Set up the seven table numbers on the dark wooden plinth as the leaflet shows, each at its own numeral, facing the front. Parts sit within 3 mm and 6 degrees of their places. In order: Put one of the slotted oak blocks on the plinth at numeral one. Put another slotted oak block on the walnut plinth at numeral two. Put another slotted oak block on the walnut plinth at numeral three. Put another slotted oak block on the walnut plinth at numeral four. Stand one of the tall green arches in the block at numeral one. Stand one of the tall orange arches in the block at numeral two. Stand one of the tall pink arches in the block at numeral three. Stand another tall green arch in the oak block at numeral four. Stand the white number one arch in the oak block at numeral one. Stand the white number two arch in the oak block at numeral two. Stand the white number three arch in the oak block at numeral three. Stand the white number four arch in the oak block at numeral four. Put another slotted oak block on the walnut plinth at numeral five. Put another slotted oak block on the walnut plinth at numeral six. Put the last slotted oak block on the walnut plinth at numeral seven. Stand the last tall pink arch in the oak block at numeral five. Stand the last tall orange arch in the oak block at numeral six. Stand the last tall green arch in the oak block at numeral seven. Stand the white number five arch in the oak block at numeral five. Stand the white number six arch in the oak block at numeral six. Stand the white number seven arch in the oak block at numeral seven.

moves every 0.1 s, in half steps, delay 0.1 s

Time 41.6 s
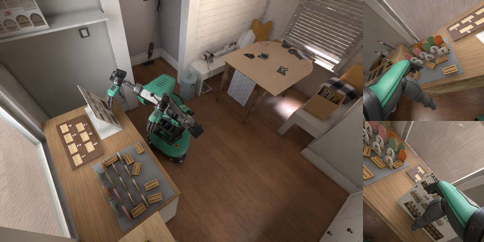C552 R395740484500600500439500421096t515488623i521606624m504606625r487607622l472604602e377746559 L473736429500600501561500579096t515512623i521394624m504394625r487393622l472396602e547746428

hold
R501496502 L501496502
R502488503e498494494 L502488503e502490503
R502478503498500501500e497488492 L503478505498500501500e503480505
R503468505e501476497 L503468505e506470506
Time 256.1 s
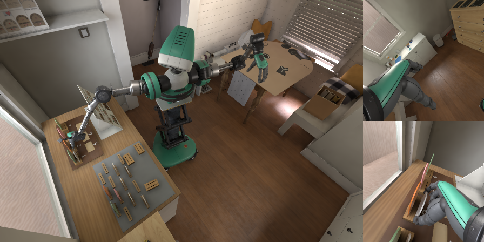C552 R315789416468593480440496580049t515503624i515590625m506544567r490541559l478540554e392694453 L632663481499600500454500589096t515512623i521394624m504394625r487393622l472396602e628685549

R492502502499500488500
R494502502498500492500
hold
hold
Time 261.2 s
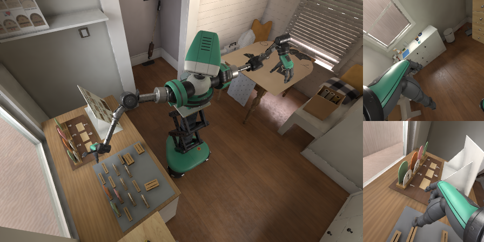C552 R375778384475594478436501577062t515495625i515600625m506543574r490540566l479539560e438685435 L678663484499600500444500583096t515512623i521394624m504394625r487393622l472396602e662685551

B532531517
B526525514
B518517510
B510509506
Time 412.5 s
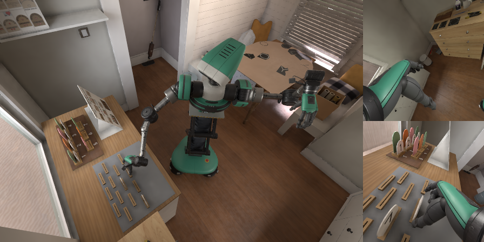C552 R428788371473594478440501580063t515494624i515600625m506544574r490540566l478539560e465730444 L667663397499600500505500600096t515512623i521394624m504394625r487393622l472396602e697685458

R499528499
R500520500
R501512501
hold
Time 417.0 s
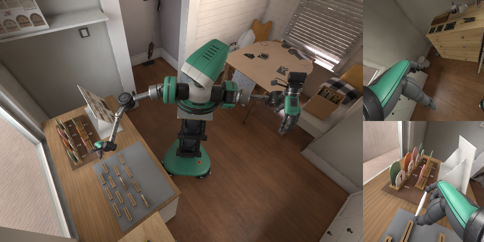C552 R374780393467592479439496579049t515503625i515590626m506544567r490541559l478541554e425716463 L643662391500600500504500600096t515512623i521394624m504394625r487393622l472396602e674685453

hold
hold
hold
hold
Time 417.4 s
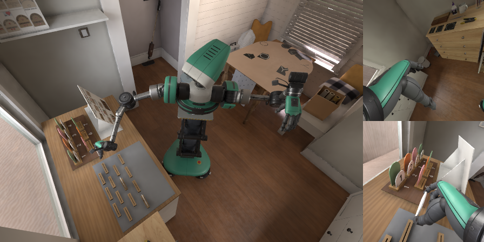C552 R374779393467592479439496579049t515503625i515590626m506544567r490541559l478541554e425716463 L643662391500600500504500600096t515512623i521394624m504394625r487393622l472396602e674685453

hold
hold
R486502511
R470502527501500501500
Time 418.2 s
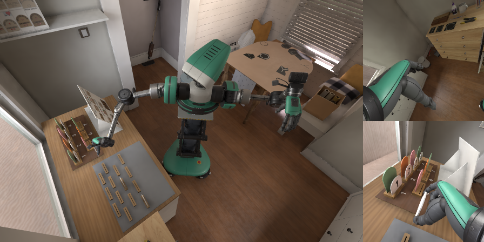C552 R368779400465591479439495579049t515503625i515590626m506544567r490541559l478541554e423711468 L644663391499600500504500600096t515512623i521394624m504394625r487393622l472396602e674685453

R431502572
R432504568500502503500
R445510558501502504500
R459518544
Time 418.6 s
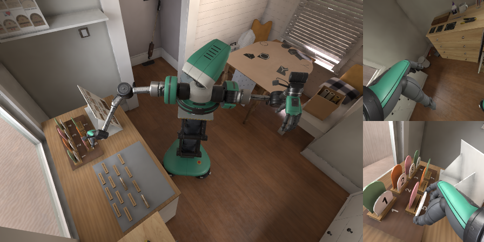C552 R351780418462590480440492579049t515503625i515590626m506544567r490541559l478541554e422703474 L645663391499600500504500600096t515512623i521394624m504394625r487393622l472396602e674685453

R479522524
R494522508
R500514500
hold
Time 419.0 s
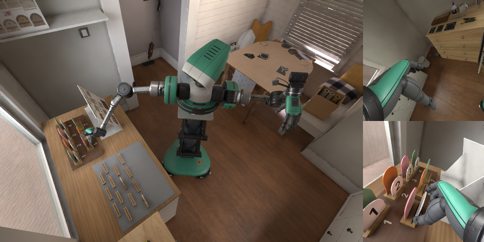C552 R346784424461590481440491579049t515503625i515590626m506544567r490541559l478541554e422704474 L645663392499600500504500600096t515512623i521394624m504394625r487393622l472396602e674685453

hold
R500500500
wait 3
R500502500500500503500
R499504501
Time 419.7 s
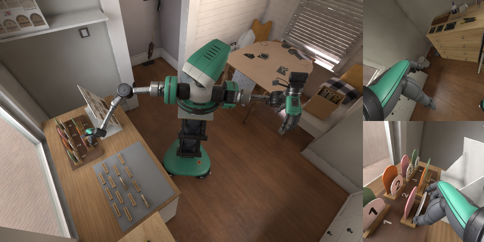C552 R346785423461590481440491579049t515503625i515590626m506544567r490541559l478541554e422705474 L645663391499600500504500600096t515512623i521394624m504394625r487393622l472396602e674685453

R497506503
R497506503499498501500
R500506500
R500504500
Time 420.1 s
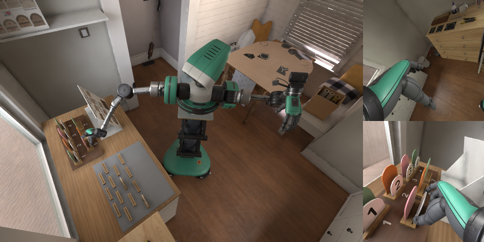C552 R345786424460589480440490579049t515503625i515590626m506544567r490541559l478541554e422705474 L645663391499600500504500600096t515512623i521394624m504394625r487393622l472396602e674685453

R501504499
R503506497
R503504494
R504502493
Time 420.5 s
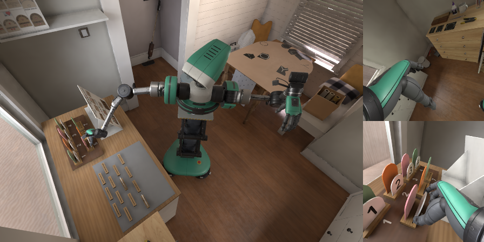C552 R346788423460589480439490579049t515503625i515590626m506544567r490541559l478541554e422706474 L645663391499600500504500600096t515512623i521394624m504394625r487393622l472396602e674685453

R504500493
R504500493
R504500493
R501500493499500496500
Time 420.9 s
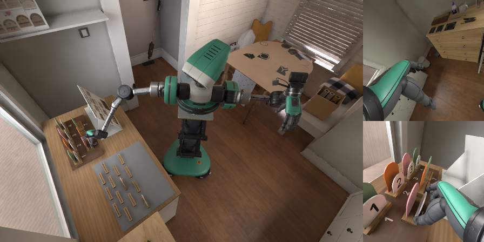C552 R346788422460589480439490579049t515503625i515590626m506544567r490541559l478541554e422707473 L645663391499600500504500600096t515512623i521394624m504394625r487393622l472396602e674685453

R497500497499500490500
R494502503499500487500
R493504501497500486500
R493504501496500487500t499507500i501494500
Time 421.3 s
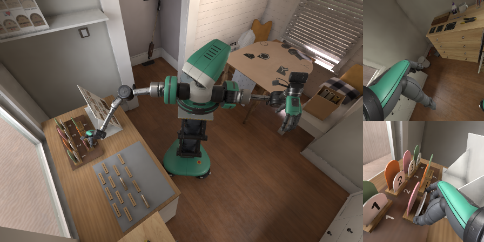C552 R346788421465591479439495579049t515503625i515590626m506544567r490541559l478541554e422708473 L645663391499600500504500600096t515512623i521394624m504394625r487393622l472396602e674685453

R494502503497500492500
R496500501499500496500
R499500501500500497500
hold
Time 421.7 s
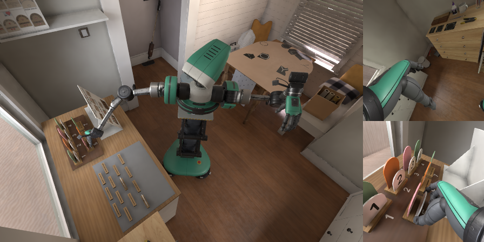C552 R345789421471593477439501579049t515503624i515590625m506544567r490541559l478541554e422708472 L645663391499600500504500600096t515512623i521394624m504394625r487393622l472396602e674685453

hold
hold
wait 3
R499500501t501506500
hold
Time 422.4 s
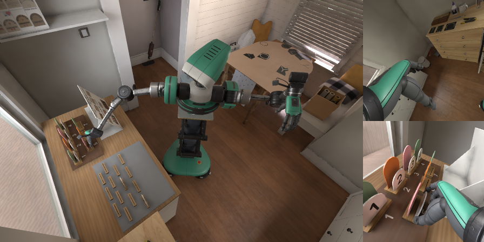C552 R345789422472593477439501579049t515503624i515590625m506544567r490541559l478541554e422708472 L645663391499600500504500600096t515512623i521394624m504394625r487393622l472396602e674685453

hold
hold
R499502499501500499500
R497504497504500496500
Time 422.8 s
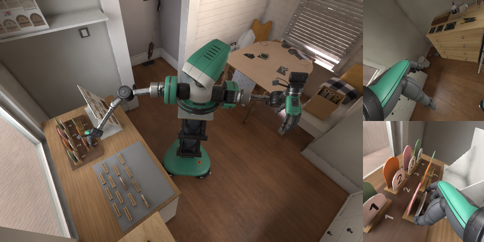C552 R345789422472593477439501579049t515503624i515590625m506544567r490541559l478541554e422708472 L645663391499600500504500600096t515512623i521394624m504394625r487393622l472396602e674685453

R497506497
R500508500
hold
R500502500t500505500i500495500
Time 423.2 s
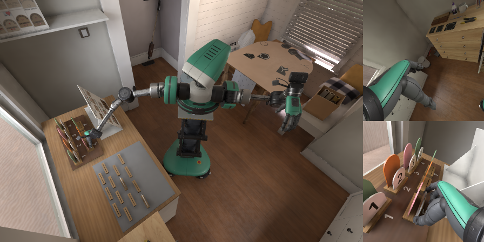C552 R345791421474594479439500579049t515503624i515590625m506544567r490541559l478541554e423711471 L645663391499600500504500600096t515512623i521394624m504394625r487393622l472396602e674685453

Rt500502500i500498500
Rt500499500i500501500
Rt500499500i500501500
Rt500498500i500502500
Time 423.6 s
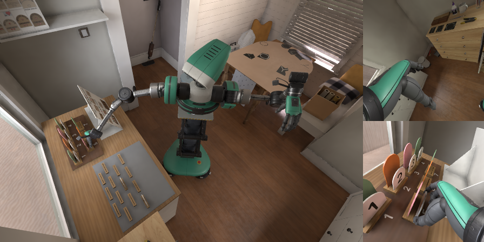C552 R345791421474594479439500579050t515502624i515591625m506544567r490541559l478541554e423711471 L645663392499600500504500600096t515512623i521394624m504394625r487393622l472396602e674685453

Rt500497500i500502500
Rt500494500i500505500m500500501r500500501l500500501
Rt500493500i500507500m500500504r500500502l500500502
Rm500500506l500500503
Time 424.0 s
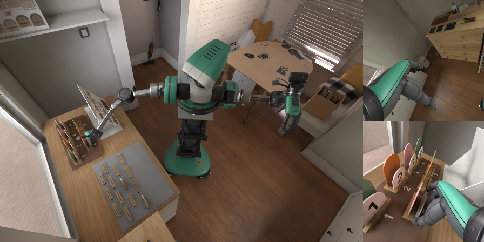C552 R345791421474594479439500579055t515499624i515594625m506544567r490541559l478541554e423711471 L645663391499600500504500600096t515512623i521394624m504394625r487393622l472396602e674685453

Rt500498500m500500505r500500502l500500502
Rm500500503r500500502l500500502
Rm500500502r500500502
Rr500500502
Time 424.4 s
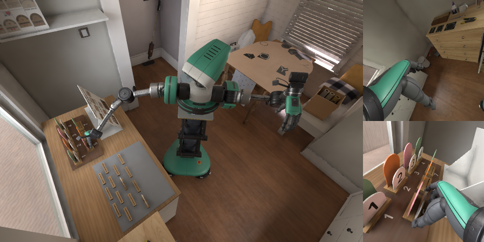C552 R345791421474594479439500579063t515494624i515600625m506543573r490541561l478541556e423711471 L645663391499600500504500600096t515512623i521394624m504394625r487393622l472396602e674685453

Rr500500502l501500501
Rr500500502
Rl500499501
R500496500r500499501l500499501
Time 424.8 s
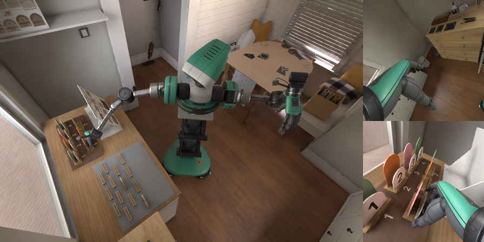C552 R345791421474594479439500579062t515494624i515600625m506543574r490541565l479541558e423711471 L645663391499600500504500600096t515512623i521394624m504394625r487393622l472396602e674685453

R500482500r500499501
R500464500
R500442500l501499501
R506430497
